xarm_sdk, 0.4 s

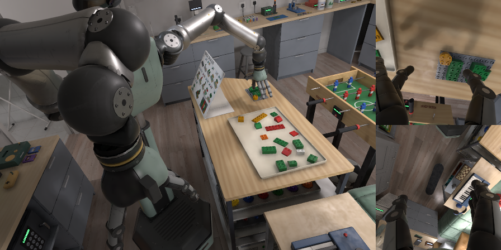R 631 -263 1284, 0 0 -100, 0 100 0, 126, tips 0 -75 145, 23 74 147, 0 74 147, -23 74 147. L 178 763 869, 1 -1 -100, -88 48 -1, 103, tips 0 62 146, 23 -102 129, 0 -59 147, -23 -102 129. Base. Camera 870 -324 1631, -65 47 -60, 68 71 -17
right.set_servo_cartesian([631.1, -263.0, 1284.2, -180.0, 0.1, 180.0])
right.set_gripper_position(850)
right.move_thumb(0.0, -75.3, 145.1)
right.move_index(23.0, 73.6, 146.7)
right.move_middle(0.0, 73.6, 146.7)
right.move_ring(-23.0, 73.6, 146.7)
left.set_servo_cartesian([178.3, 763.0, 868.8, -179.3, -0.3, -118.8])
left.set_gripper_position(693)
left.move_thumb(0.0, 61.9, 145.6)
left.move_index(23.0, -102.1, 129.5)
left.move_middle(0.0, -58.6, 147.0)
left.move_ring(-23.0, -102.2, 129.4)
base.move(0.0, 0.0, 0.0)

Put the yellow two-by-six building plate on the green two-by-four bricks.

right.set_servo_cartesian([631.5, -262.6, 1284.0, -180.0, 0.1, 180.0])
left.set_servo_cartesian([211.4, 715.7, 864.7, -178.0, -0.3, -113.1])
left.set_gripper_position(523)
left.move_thumb(0.0, 51.8, 144.6)
left.move_index(23.0, -102.5, 129.8)
left.move_middle(0.0, -40.9, 141.8)
left.move_ring(-23.0, -102.5, 129.1)
